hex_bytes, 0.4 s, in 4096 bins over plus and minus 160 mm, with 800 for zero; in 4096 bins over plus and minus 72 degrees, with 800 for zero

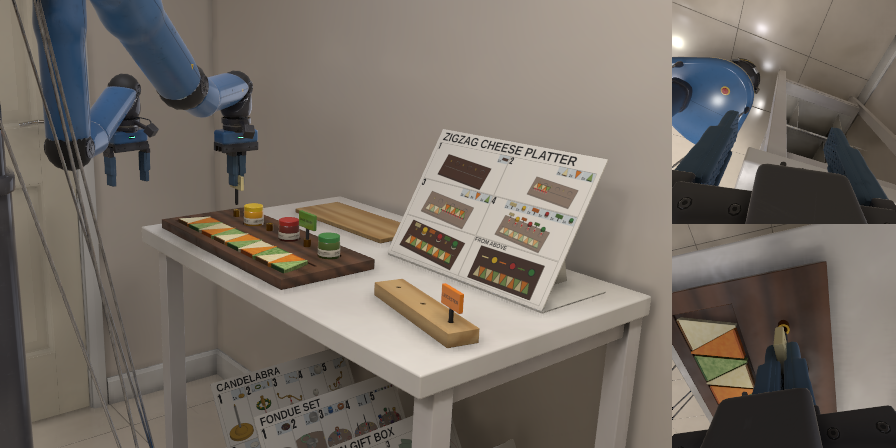R -231 408 1883, 0 100 0, 80 0 60, 7. L -513 428 1966, 0 100 0, 68 0 73, 85. Base. Camera 520, 1 26 96, 100 -2 0

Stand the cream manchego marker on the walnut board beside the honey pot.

8057FF8597F67F6800F45800800800800800800191800800800
